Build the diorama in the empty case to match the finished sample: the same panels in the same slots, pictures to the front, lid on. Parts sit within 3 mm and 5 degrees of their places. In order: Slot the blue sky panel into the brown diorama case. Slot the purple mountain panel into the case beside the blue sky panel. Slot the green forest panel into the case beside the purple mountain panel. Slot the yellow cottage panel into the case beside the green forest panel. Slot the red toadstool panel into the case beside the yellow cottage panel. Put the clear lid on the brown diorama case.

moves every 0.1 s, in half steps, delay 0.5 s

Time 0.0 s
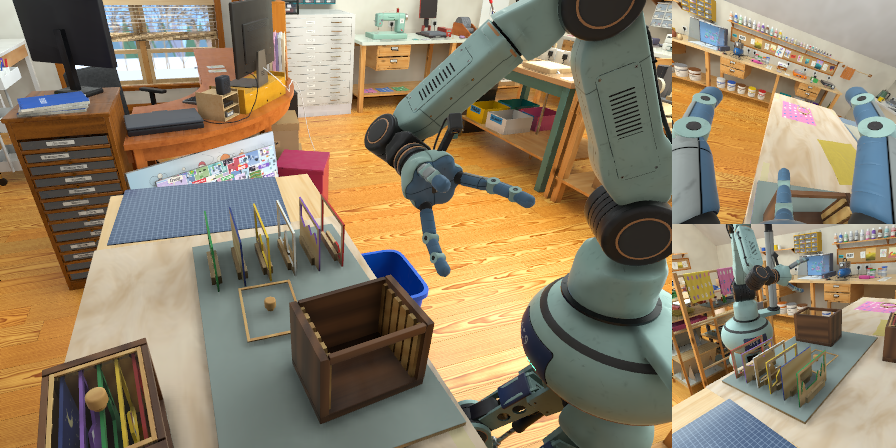C531 R544567367530506405407522472142t500418647i571541647m429541647e588505413

hold
B501499502
B503495506
B505489512
B508484518
B511479524
B513475529
B515472533
B516470536
B518467539
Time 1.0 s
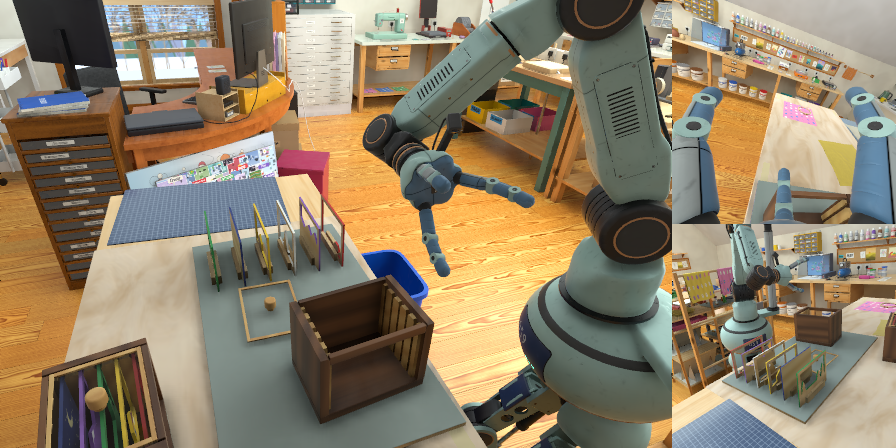C531 R543567368534506406408521468142t500418647i571541647m429541647e586505416

B519465541
B519465542
B519465542
B518466540
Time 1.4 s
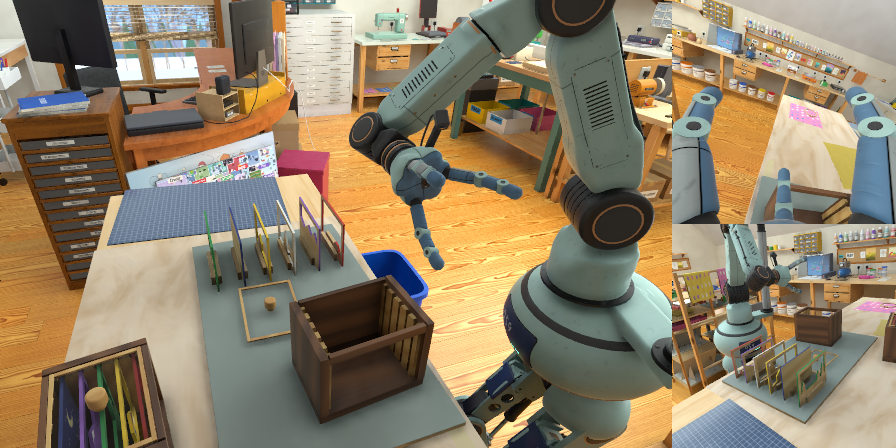C531 R542567372541506409411521461142t500418647i571541647m429541647e579505425

B518468539
B516470536
B514473532
B512477527
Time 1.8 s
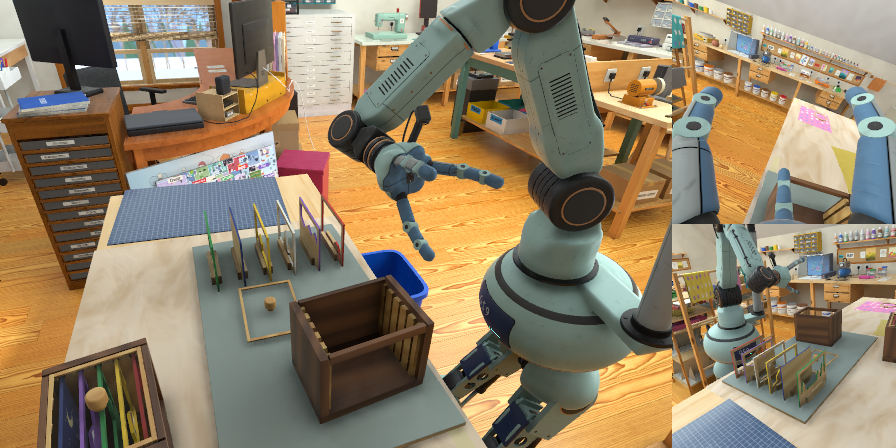C531 R539567378553506415416521450142t500418647i571541647m429541647e570505435

B510481523
B508486517
B505491511
B502496505
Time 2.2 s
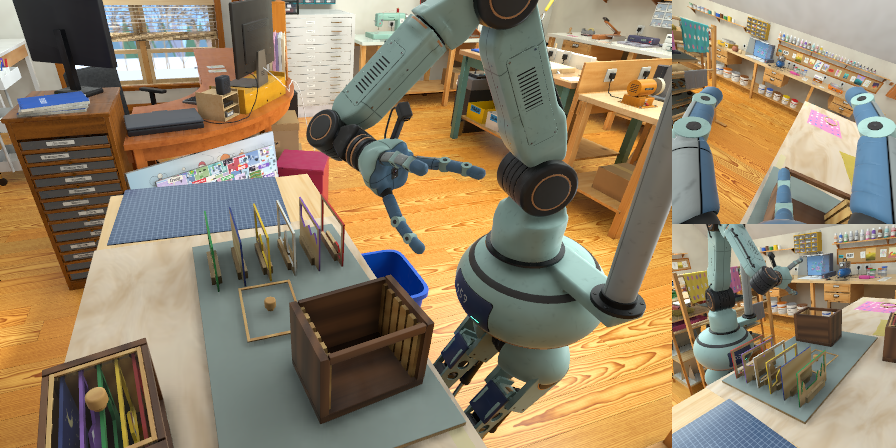C531 R536567383562506422423522440142t500418647i571541647m429541647e560505443

hold
hold
hold
hold
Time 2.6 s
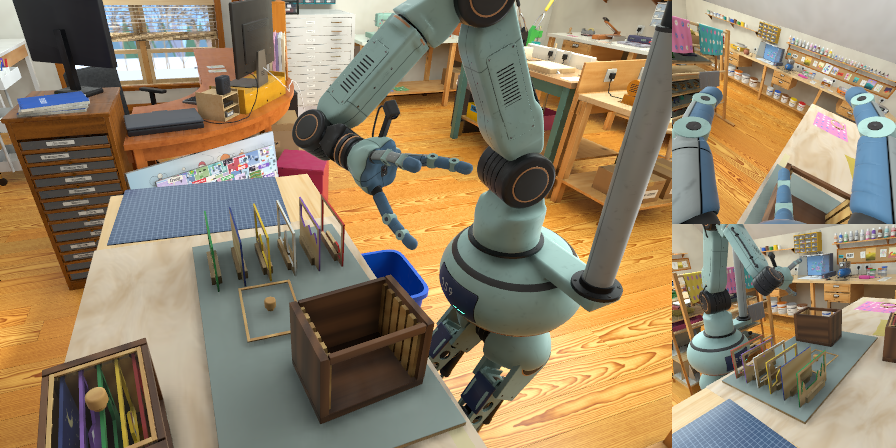C531 R534567386567506426427521435142t500418647i571541647m429541647e555505446

R492502503504500498500t500503500i497498500m503498500
R482504505508502497500t500512500i490494500m510494500
R470508506512504493500i490494500m510494500
R459512509517506491500t500510499i491495499m509495499
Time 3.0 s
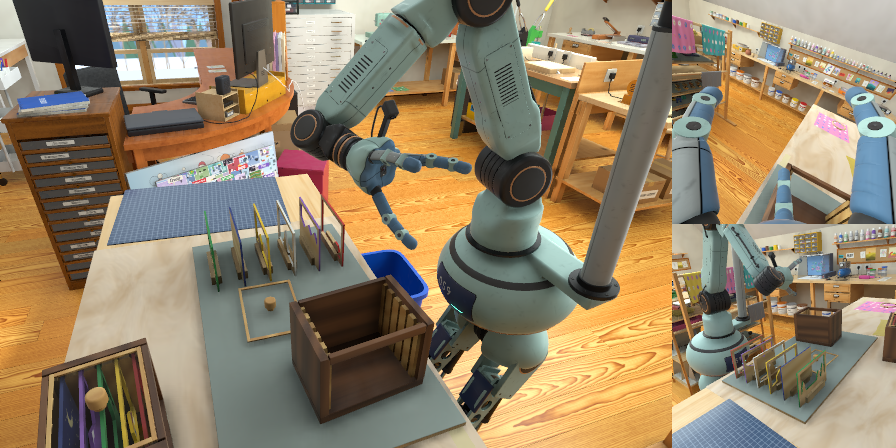C531 R534567385567506426427521435142t500418647i571541647m429541647e555505446

R453514511521506491500t500506500i491495500m509495500
R451514513523506489500t500505500i490495500m510495500
R451512515521508489500t500505500i490494500m510494500
R451512515521510491500t500507500i490494500m510494500
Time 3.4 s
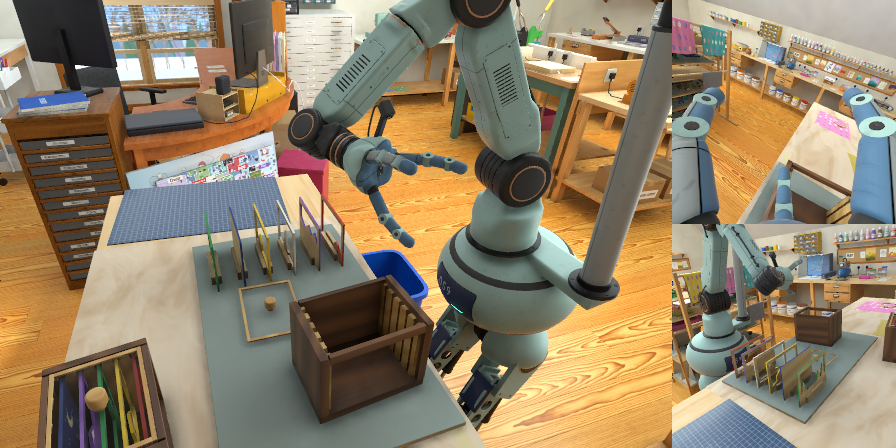C531 R531568386567508426427526437131t500426647i564537647m436537647e553506446

R451514517521510491500t500508500i490494500m510494500
R453514519521510489500t500508500i490494500m510494500
R453514519521510489500t500508500i490494500m510494500
R453514519521510489500t500509500i490494500m510494500
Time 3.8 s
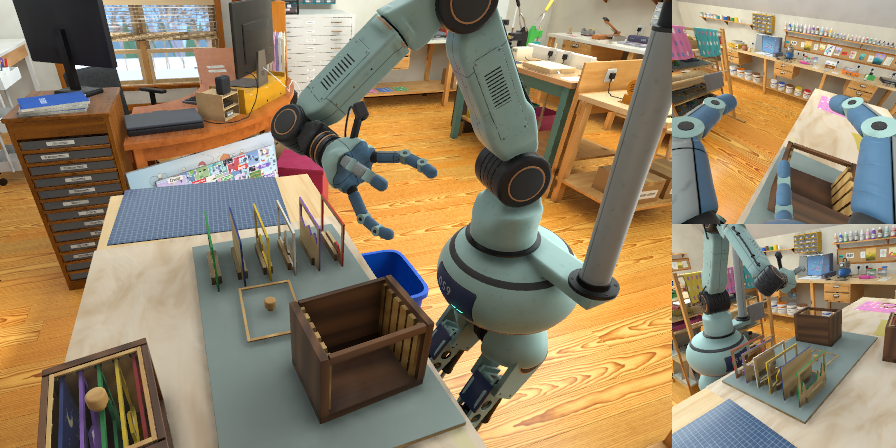C531 R519571389564516425427542447104t500436647i551529647m449529647e548509447

R453514521521510489500t500509500i489494500m511494500
R452514523521512489500t500511500i489494500m511494500
R454514523521512489500t500512500i489494500m511494500
R454514525521512489500t500512500i489494500m511494500
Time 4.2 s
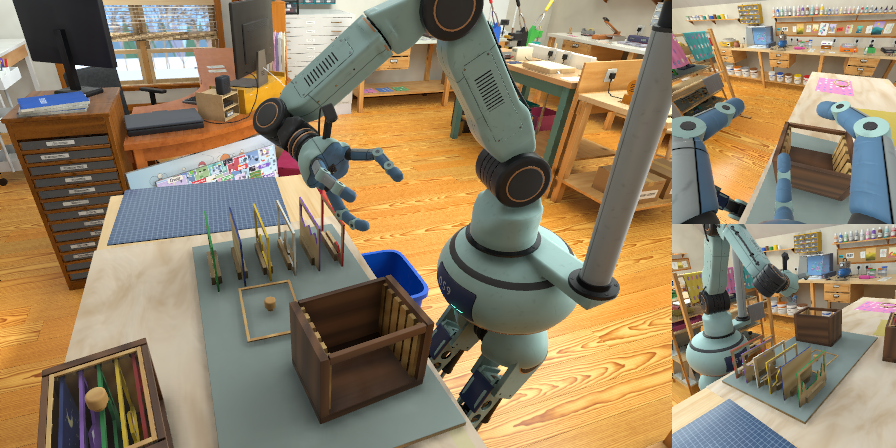C531 R510574392560522423427554458082t500445647i540523647m460523647e543512448

R454514527521514489500t500512500i495497500m505497500
R454514527521514489500t500513500i495497500m505497500
R456514527519514489500t500512500
R456516529519516489500t500507497i488493495m512493495
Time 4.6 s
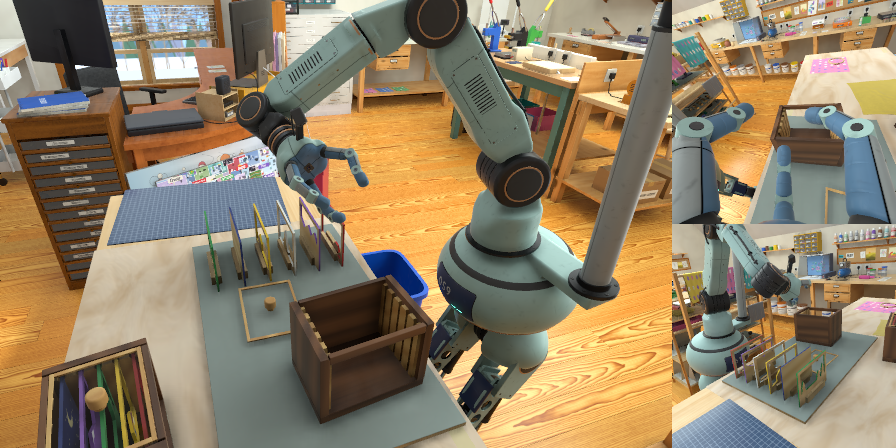C531 R499577397556530423429566474055t500457647i528516647m472516647e538515450

R456516529519516489500t500504500i499499500m501499500
R456514531519516489500
R458514533519516489500
R460514533519518489500
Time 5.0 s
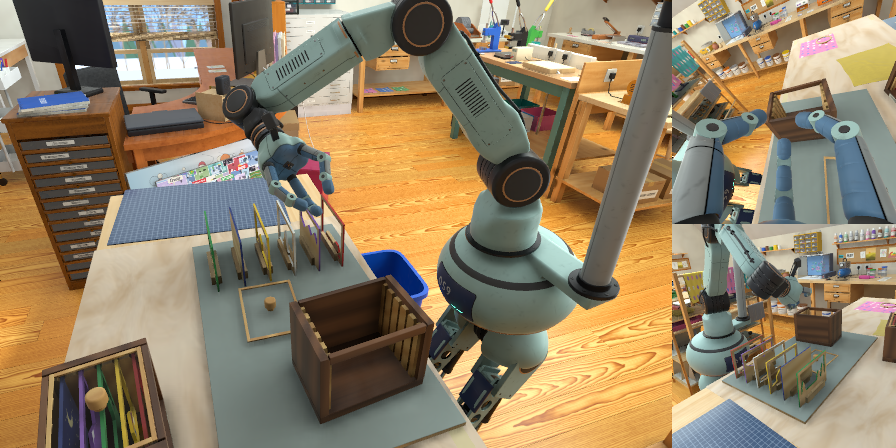C531 R487581404551538423435575494030t500475647i519511647m481511647e533519453

R460514535519518489500i501501500m499501500
R460512535519518489500
R460514535519518489500
R461514538517518489500
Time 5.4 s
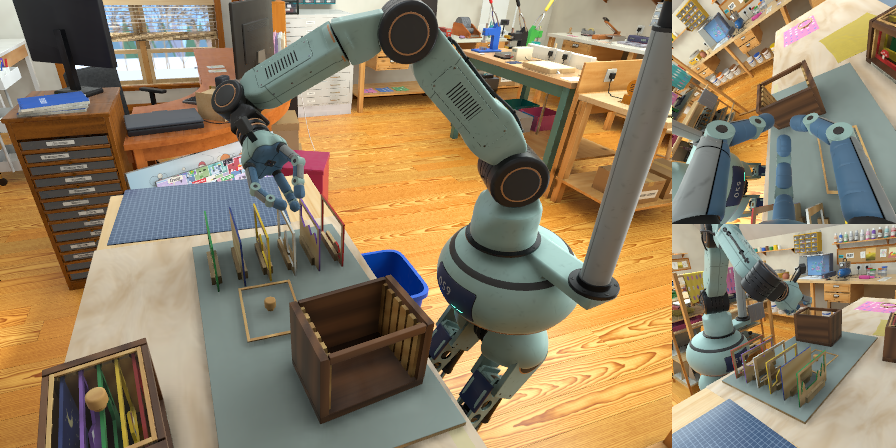C531 R479584410546544423441580510023t500479647i517509647m483509647e529523456

R461514540517520489500
R461512540517520491500
R463512540517520491500
R465514542517522489500
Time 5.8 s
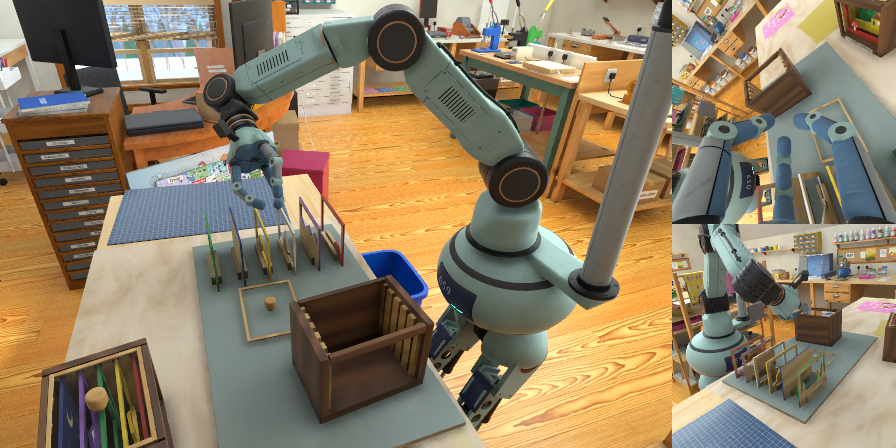C531 R469587418540551424451582529025t500479647i518510647m482510647e525527459

R465516542515520489500
R467518538512518493500
R472530530508512495500
R475536520504506498500
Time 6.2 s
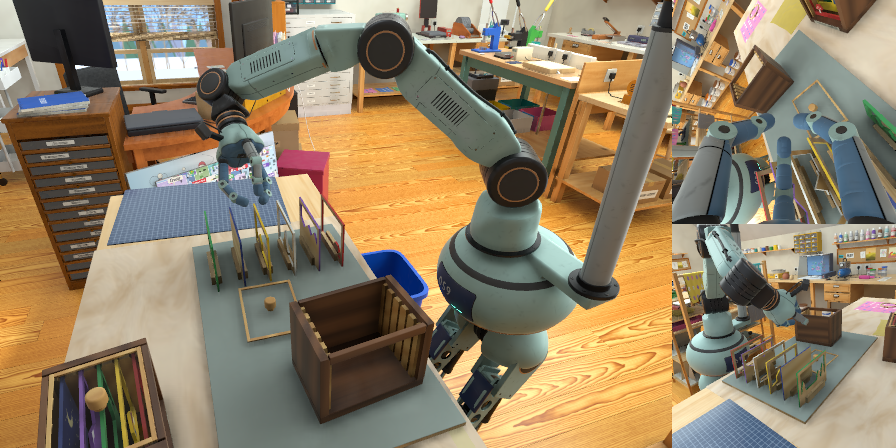C531 R460590426533558426463581546026t500479647i518511647m482510647e522531463

R481532513502504500500
R489522507502502500500
R496510502
hold
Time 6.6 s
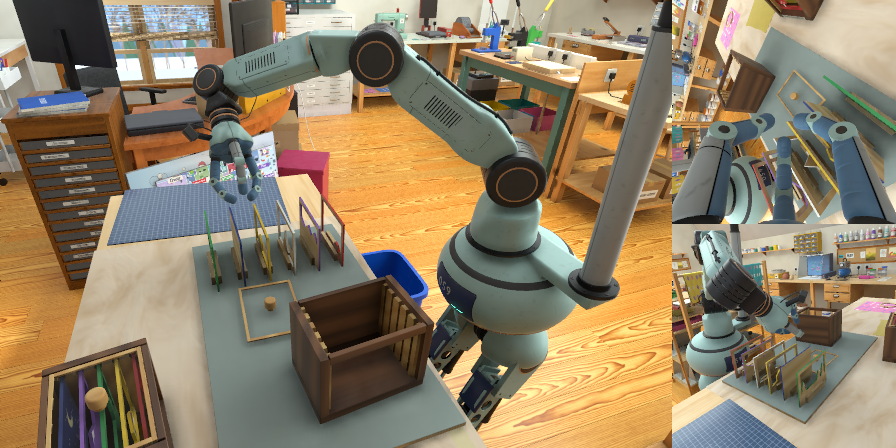C531 R453594435527563428476577559026t500479647i518511647m482510647e518536467

hold
R500512500
R498524498
R496532494
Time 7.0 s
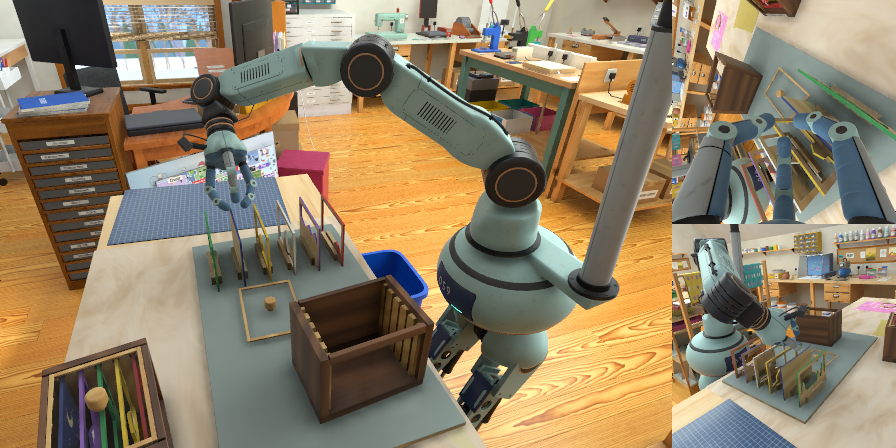C531 R449601438526564428478577560026t500479647i518511647m482511647e516540468

R494538494
R496536496
R500528498
R500520500
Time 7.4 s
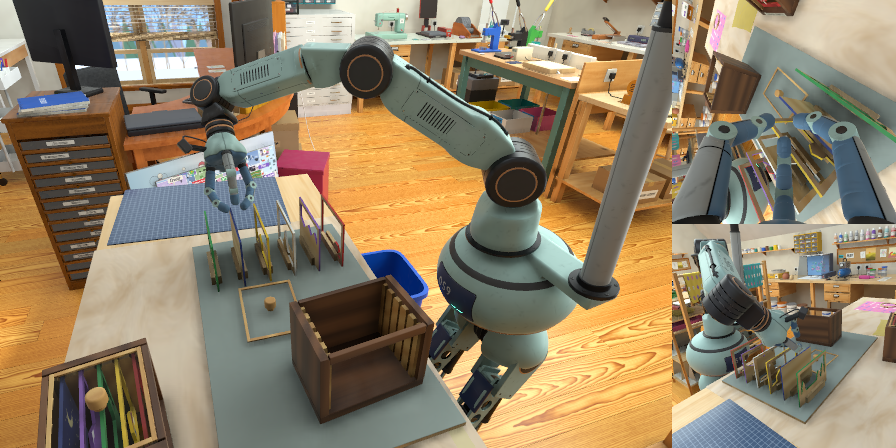C531 R449603437526564428478577560026t500479647i518511647m482511647e515541468

R500514500
R500508500
hold
hold
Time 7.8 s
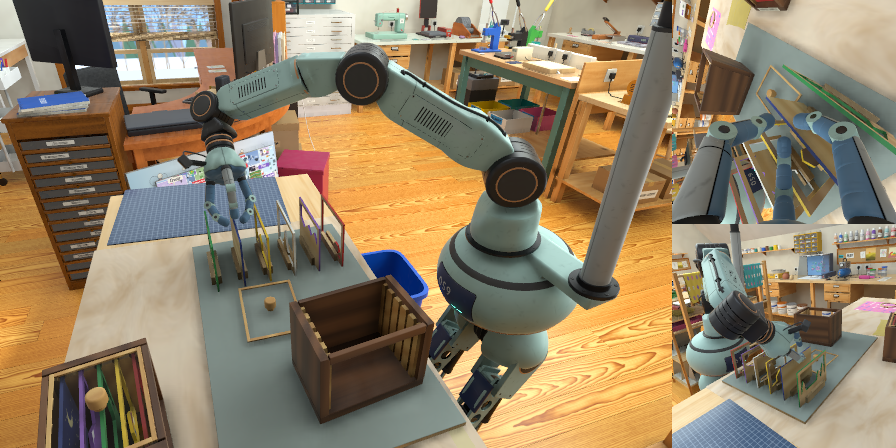C531 R448610436527564428478577560026t500479647i518511647m482511647e513544467

hold
Ri489493499m511493499
hold
Ri488493497m512493497
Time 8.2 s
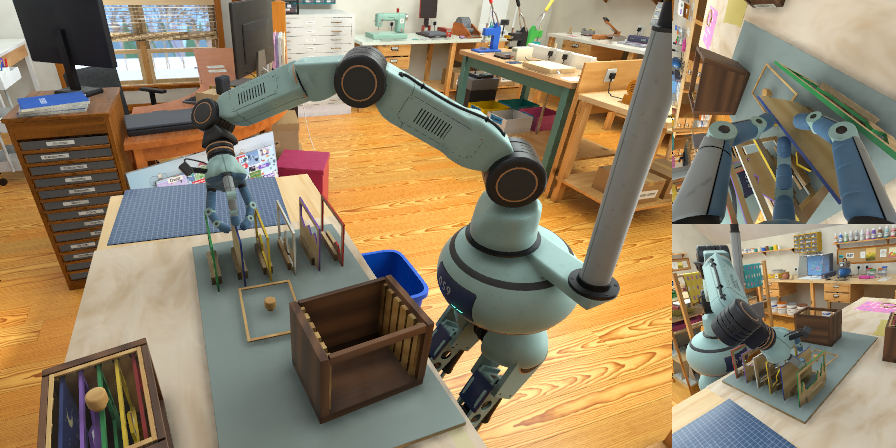C531 R448613436526564428478577560026t500479647i518511647m482511647e513545467

hold
Ri492496497m508496497
Ri488495495m511495495
Ri485495492m515495492
Ri482496490m518496490
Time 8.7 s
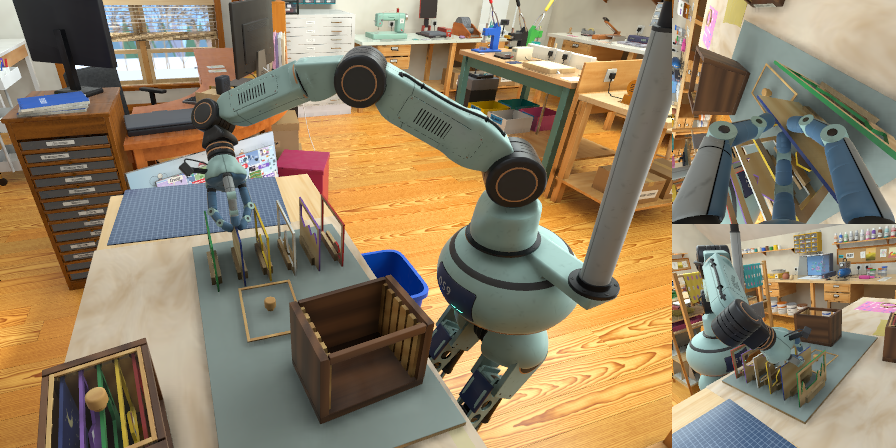C531 R448613436526564428478577560011t500479647i509505646m491505646e513545467

Ri480497488m521497488
Ri479499488m522499487
hold
hold
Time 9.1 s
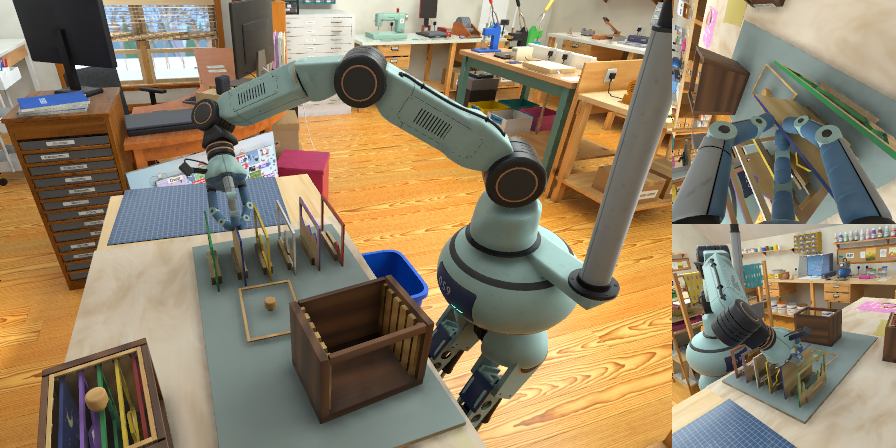C531 R448613436526564428478577560008t500479647i507501646m492501646e513545467

R500492500
R500482500
R502464496
R505444486
R510428467
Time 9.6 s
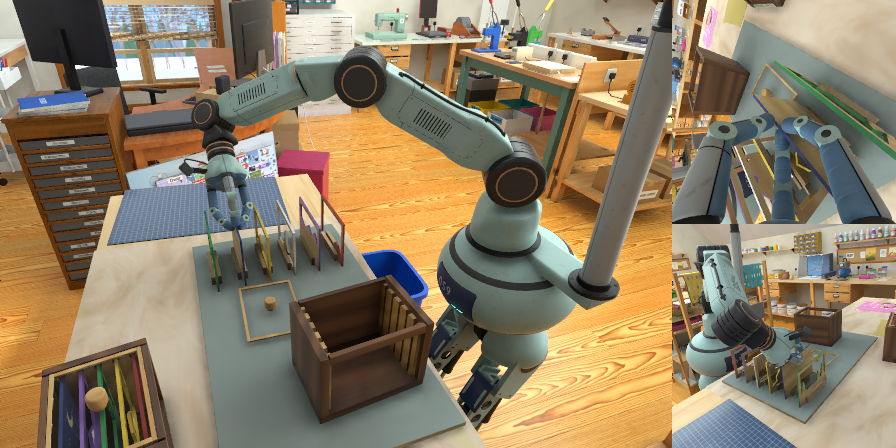C531 R448613436526564428478577560007t500479647i507502646m493502646e513545467

R517418449
R525414431498502500500
R529418424498506500500
R535430432500514500500
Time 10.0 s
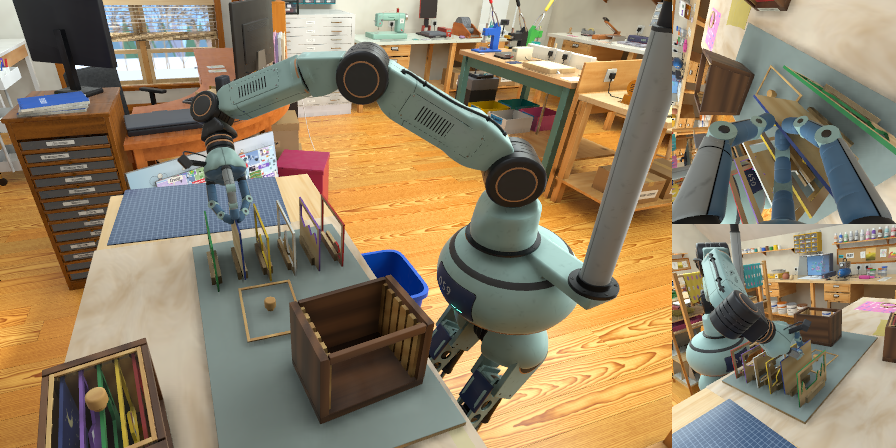C531 R449605435526564428478577560007t500479647i507502646m493502646e515541466

R538442442500526500500
R543456453500538500500
R549466461500548500500
R553474461502552500500
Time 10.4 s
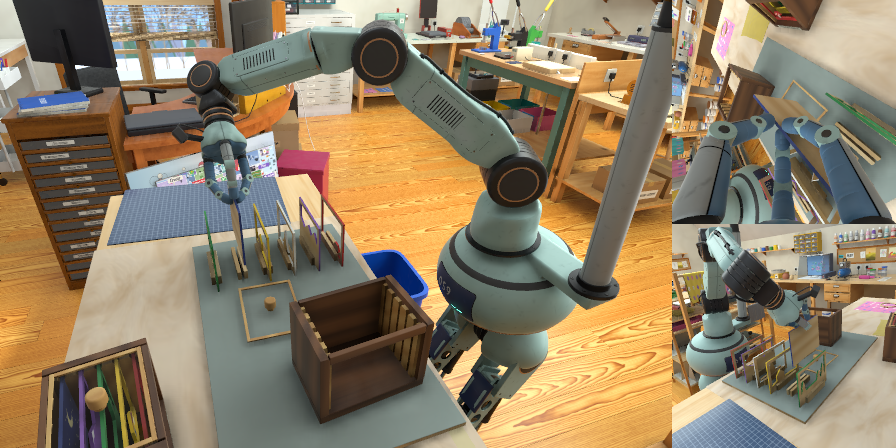C531 R454587421525564427479577560007t500479647i507502646m493502646e523529460

R553484459502554500500
R555492456500554502500
R557496456500552502500
R555498456500550502500
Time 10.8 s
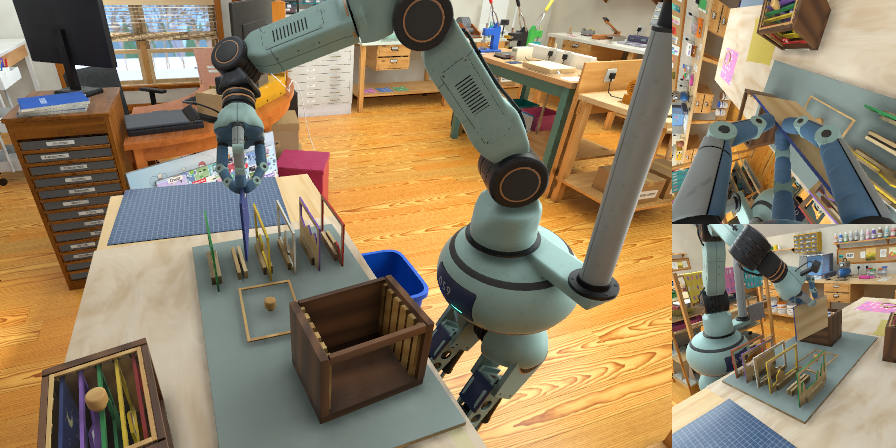C531 R463577410504564423497577564007t500479647i507502646m493502646e543511455

R553500455498546504500
R551500457496544504500
R551500459496540506500
R549500459495538508500
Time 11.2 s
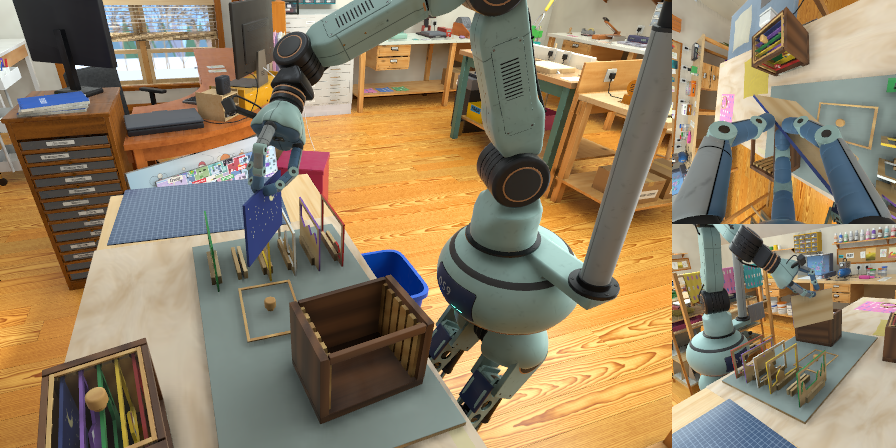C531 R475574399470564429525577558007t500479647i507502646m493502646e570499451

R545498459493536508500
R547502461496534502500
R545502463500530498500
R539498462502528496500
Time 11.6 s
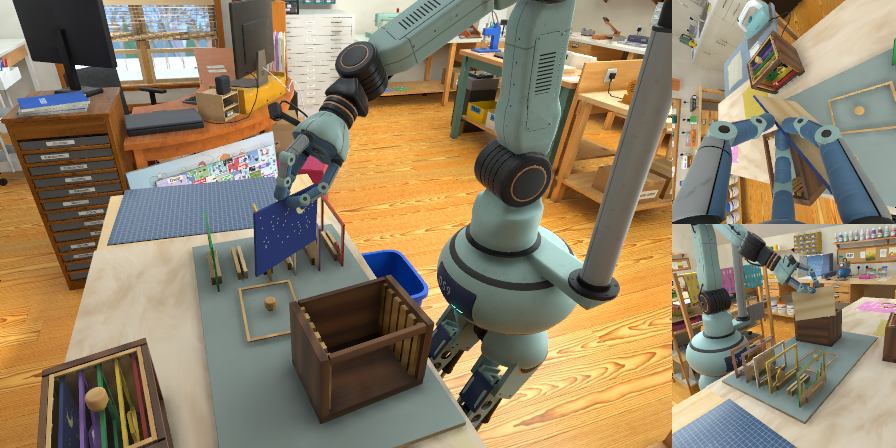C531 R485574391449561439539580547007t500479647i507502646m493502646e590496454

R539500462505528492500
R540504465507522490500
R536508468505514492500
R526508476502508496500
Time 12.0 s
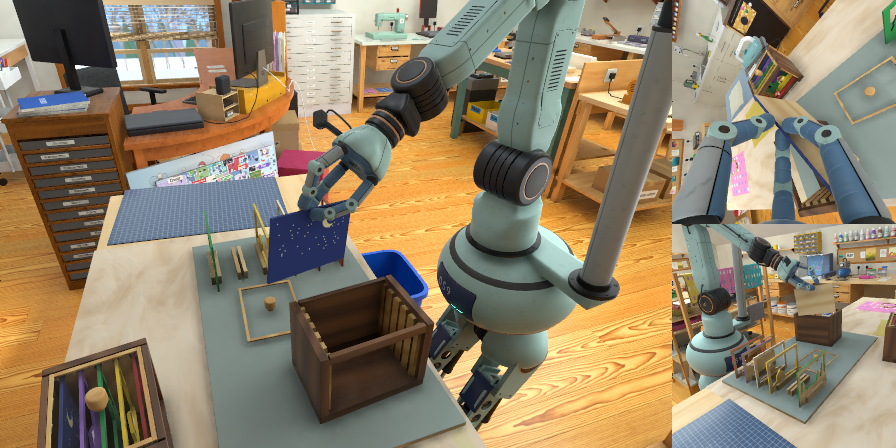C531 R495574383433558453548581533007t500479647i507502646m493502646e595496461

R515506485
R506504494
hold
hold
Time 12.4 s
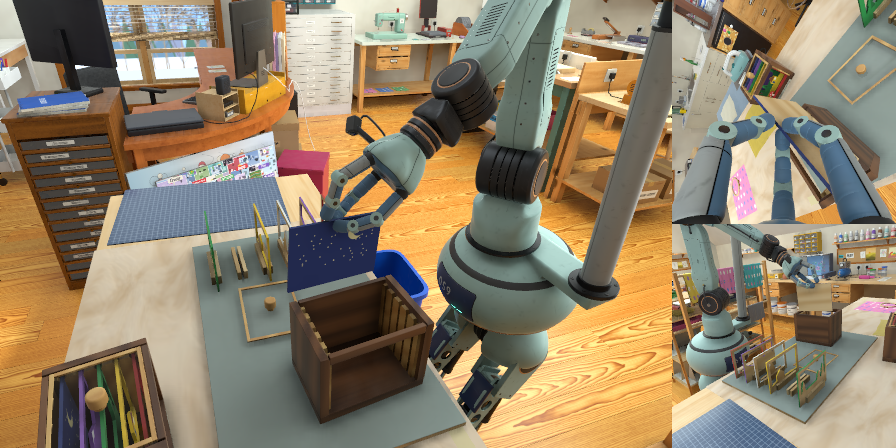C531 R504575376430564467558577527007t500479647i507502646m493502646e590496461

R500500500
R500502500500502498500
R502506502500502496500
R504508502500502496500
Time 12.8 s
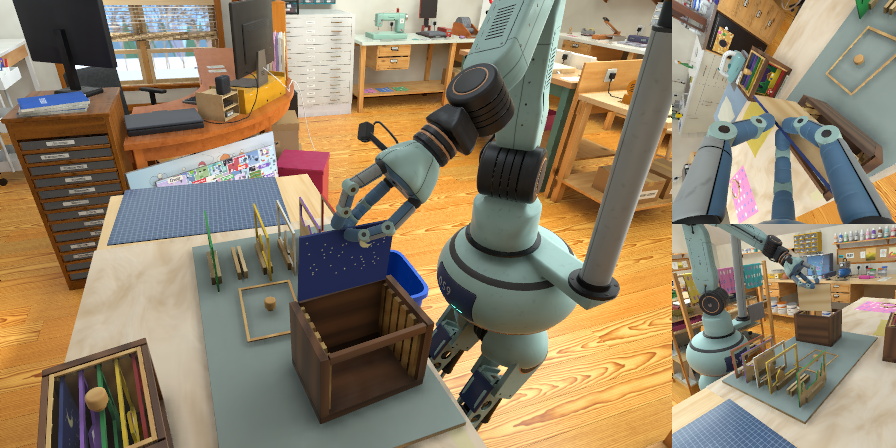C531 R506576374430564468558577527007t500479647i507502646m493502646e589496460

R502508502502502496500
R502510502502502496500
R502514502500502498500
R502520500
R500524500
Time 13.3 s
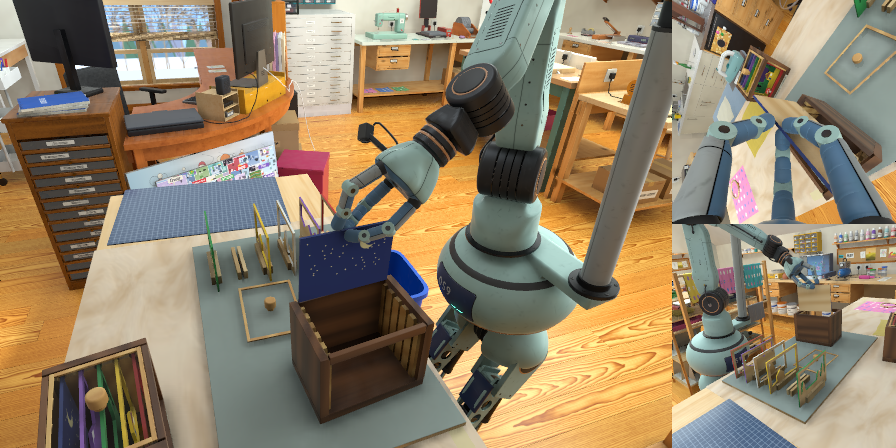C531 R506578374431566469560575526007t500479647i507502646m493502646e589496460

R500530500
R500540500
R500552498
R502558498
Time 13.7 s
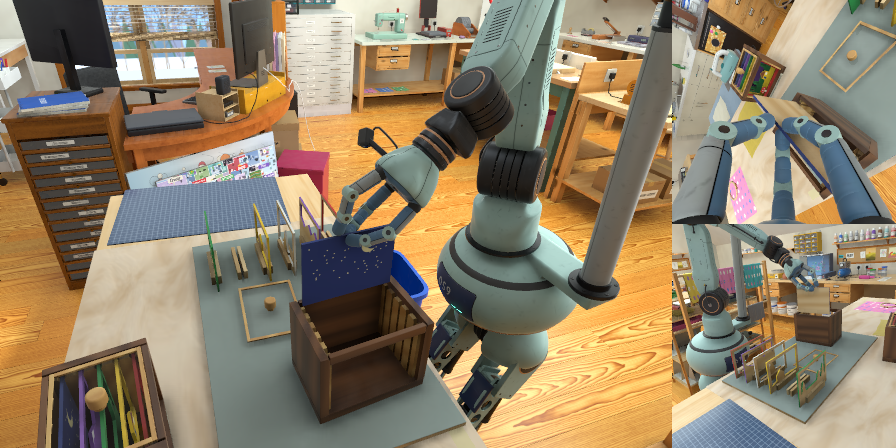C531 R506580375432567470562574526007t500479647i507502646m493502646e588496458

R502558498
R502554500
R502550500
R500534498
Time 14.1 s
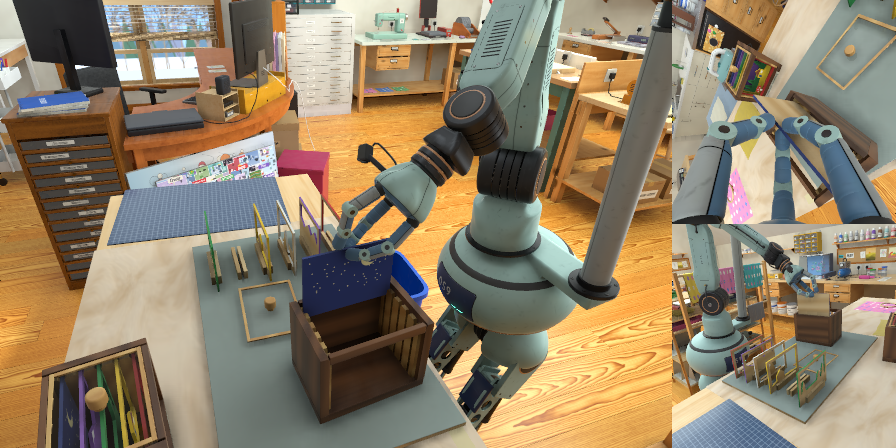C531 R506588375432567471562574526007t500479647i507502646m493502646e585496453

R500520498
R502508500
Ri493501497m505501498
Ri490501494m507501496
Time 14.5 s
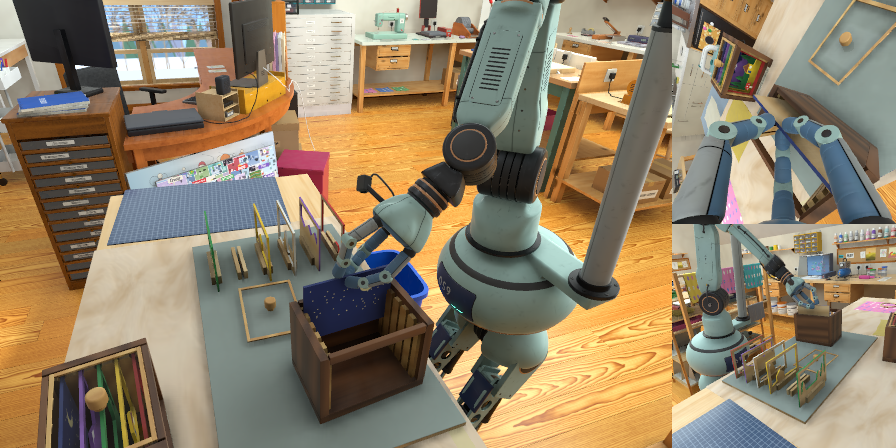C531 R507601374432567471562574526007t500479647i507502646m493502645e580498446

Ri487502493m510501495
Ri489501494m508499496
Ri496500499m503500499
Rt500499500i501500501m499500500
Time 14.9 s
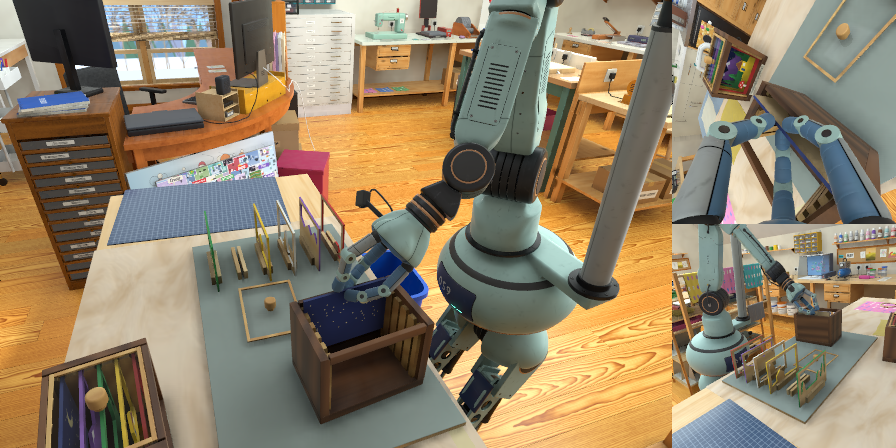C531 R507604374432567471562574526008t500479647i508502646m493502645e578498444

R500496500t500496500i503501501m497502500
R500492500t500494500i504503500m495503500
R500482500t500499500i509507500m490507501
R500470502500498500500t500504500i507507500m492506501
R497460514498492500500
R492458528498484498500
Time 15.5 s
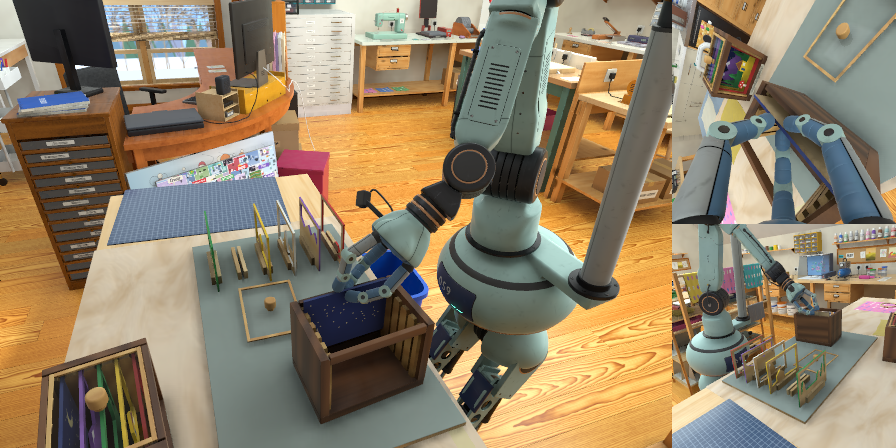C531 R507604374432567471562574526013t500477647i511503646m491503645e578498444

R487466545500474496500
R484478555502468496500
R486492555504472496500
R489504549504478496500
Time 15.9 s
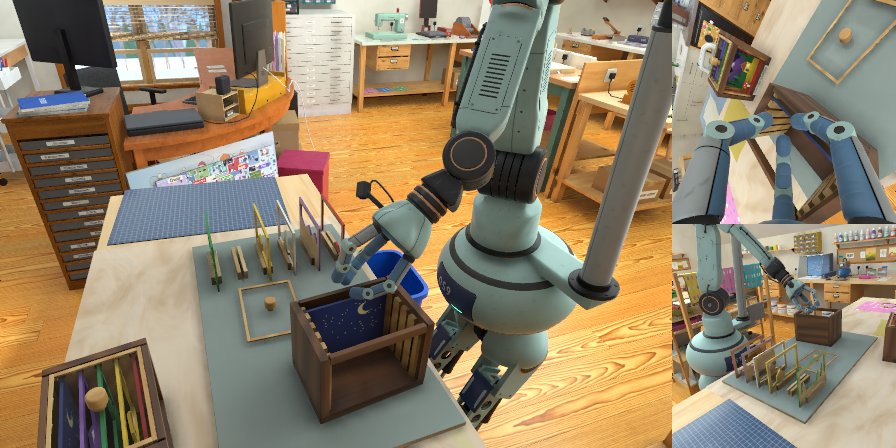C531 R506598375433567468561574527024t500479647i518510646m483509646e582497449

R487508545504478496500
R482510553504474498500
R480510567504470498500
R479512577504464496500
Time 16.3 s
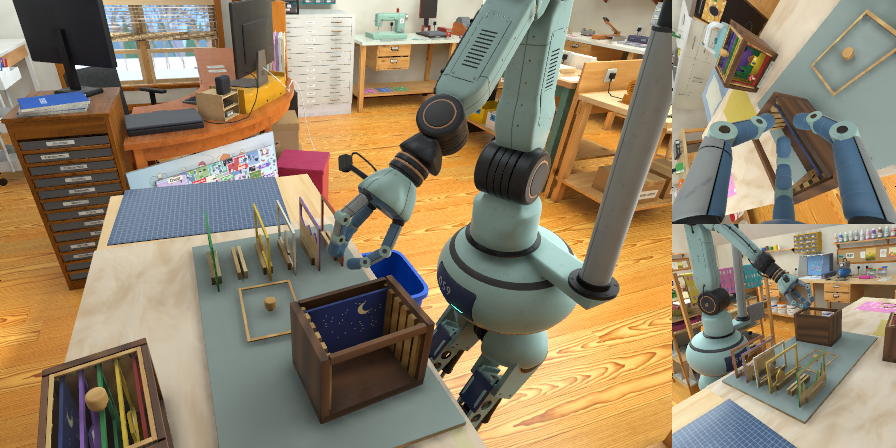C531 R504593386443569456556572540025t500480647i518510646m482510646e591496458

R479514579502462496500
R477514581500458496500
R477512581500454496500
R477512583498450498500
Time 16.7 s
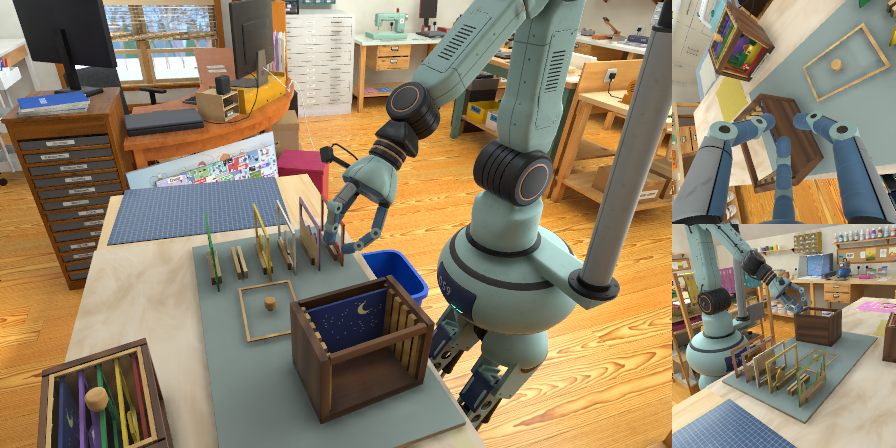C531 R500594398453571447547570553025t500480647i518510646m482510646e593496456

R475512583496448498500
R475514581496448500500
R475514577496448500500
R477512573494446500500
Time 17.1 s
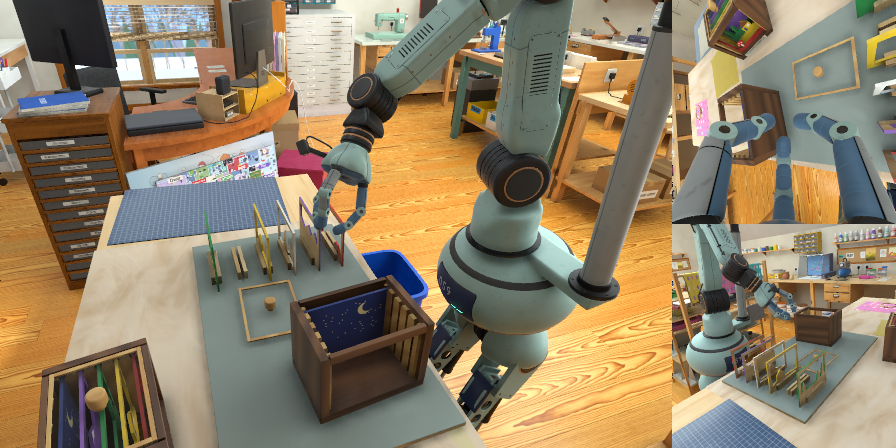C531 R496597415474572436529569566025t500480647i518510646m482510646e580497452

R477514569494448500500
R480518561494458500500
R483522551496470500500
R488522537498482500500
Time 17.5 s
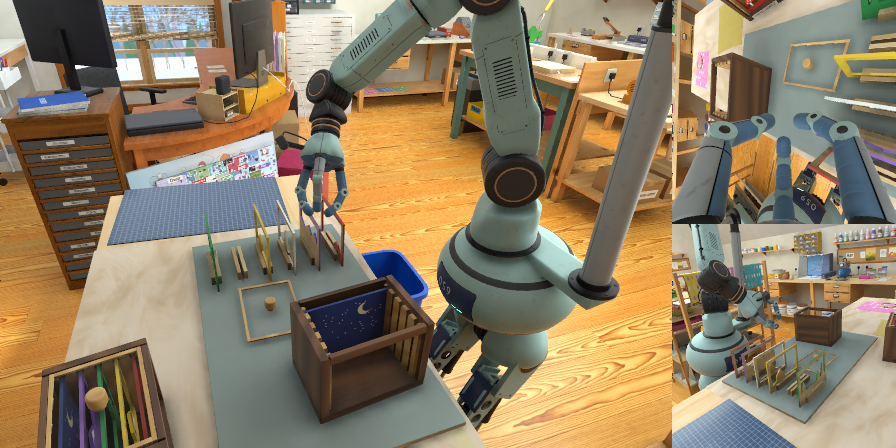C531 R491599433500570429501571570025t500480647i518510646m482510646e558503459

R493518522
R497510510
hold
hold
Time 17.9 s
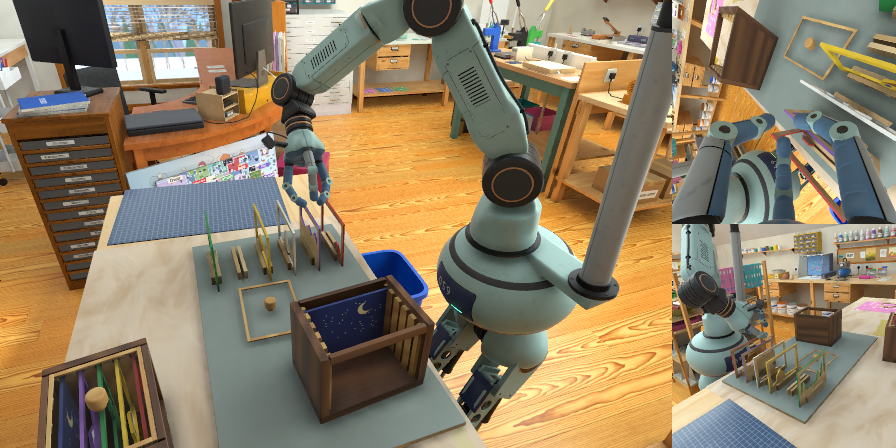C531 R487603447523567429479574564025t500480647i518510646m482510646e541513467

R498510500
R498522500
R498528502
R498526502
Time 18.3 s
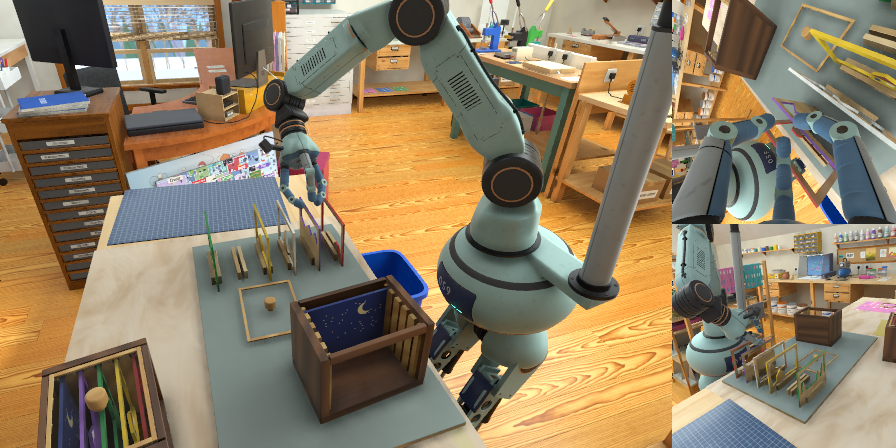C531 R486605450525567430477575563025t500480647i518510646m482510646e539516469

R500522500
R500518500
hold
R500502500
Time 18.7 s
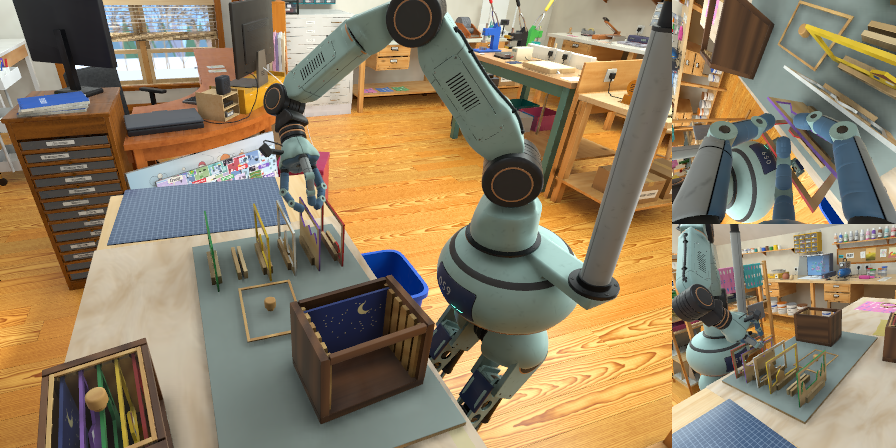C531 R486610450525567430478575563025t500480647i518510646m482510646e537517470

hold
hold
Ri489494499m511494499
hold
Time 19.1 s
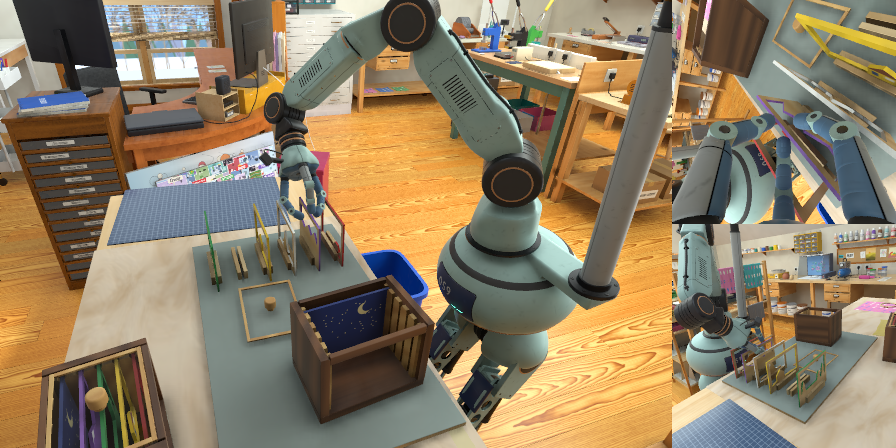C531 R486613451525567430478575563025t500480647i518510646m482510646e535519470

Ri489494498m512494498
Ri492496498m507496498
Ri492496497m507496497
Ri488494495m511496495
Ri485494493m514495493
Ri483495492m517496491
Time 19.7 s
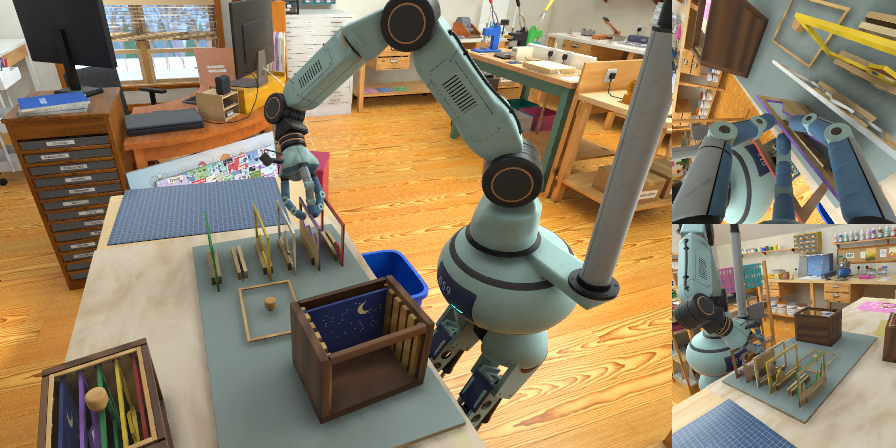C531 R486613450525567430478574563012t500479647i510506646m491505646e535519470

Ri480496489m520498489
Ri479498488m523500487
hold
hold
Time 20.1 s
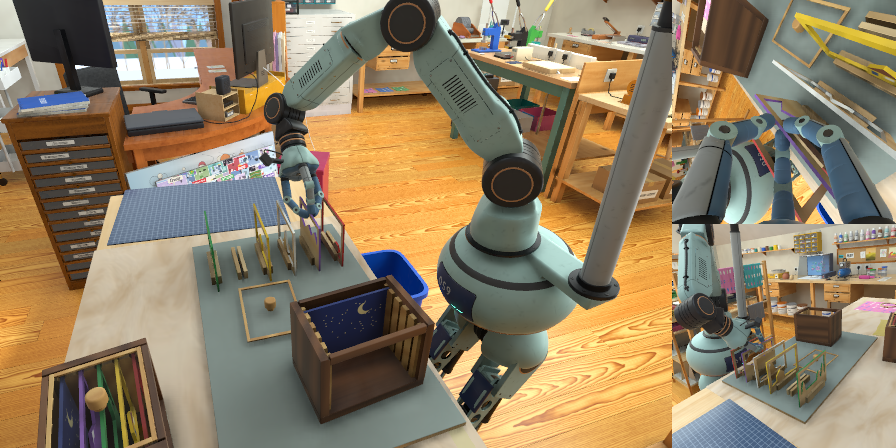C531 R486613450525567430478574563008t500480647i507501646m492501646e535519470

R500492500
R500482498
R502462494
R505444486
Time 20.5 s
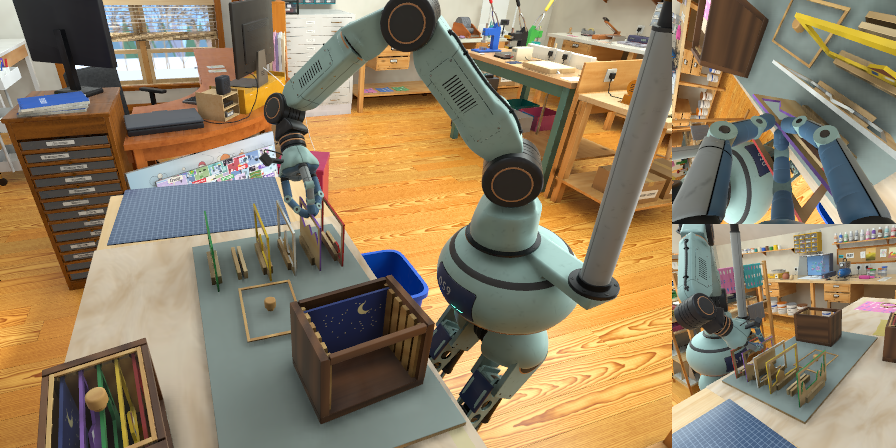C531 R486613450525567430478574563007t500480647i507501646m493501646e535519470

R510428467
R518418447
R525416429500502500500
R527418422500506500500
